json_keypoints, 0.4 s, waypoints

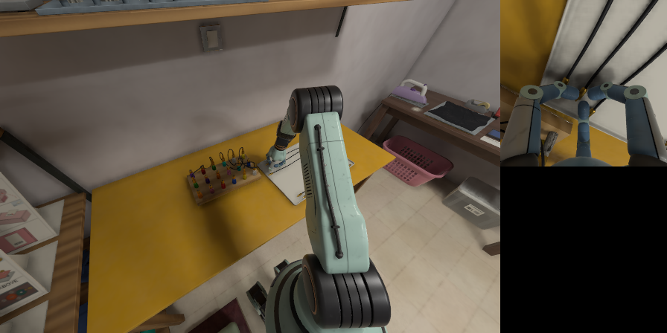R 474 -278 13, 8 12 -99, -100 0 -8, 15, tips 0 -16 132, 13 8 132, -14 8 131. Base. Head -34 49. Camera 38 166 713, 55 -37 -75, -56 -83 0
{"arm": {"points": [464.5, -292.5, 131.7, 492.1, -277.9, 14.5, 456.9, -278.0, 11.5], "thumb": [0.0, -16.2, 131.8], "index": [13.2, 7.7, 131.7], "middle": [-13.6, 7.7, 131.4]}, "base": [0.0, 0.0, 0.000], "head": [-0.594, 0.852]}

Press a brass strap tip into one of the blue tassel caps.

{"arm": {"points": [465.6, -290.7, 122.1, 493.1, -276.7, 4.7, 456.9, -277.3, 1.8], "thumb": [0.0, -16.1, 132.3], "index": [14.5, 7.8, 132.6], "middle": [-13.9, 8.0, 132.3]}, "base": [-0.1, 0.1, 0.000], "head": [-0.577, 0.850]}
